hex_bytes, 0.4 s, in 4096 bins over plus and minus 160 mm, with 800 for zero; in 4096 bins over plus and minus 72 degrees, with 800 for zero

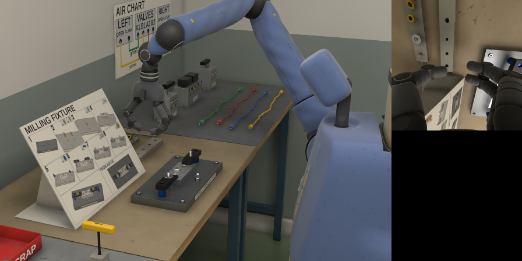R -152 656 1870, -5 100 1, 94 5 -34, 37, tips 0 -31 159, 15 29 160, -15 29 160. Base. Camera 766, 1 33 94, 100 -2 0

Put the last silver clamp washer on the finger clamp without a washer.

9EC37A9857E78017FCC12800800800800800800800800800800800800
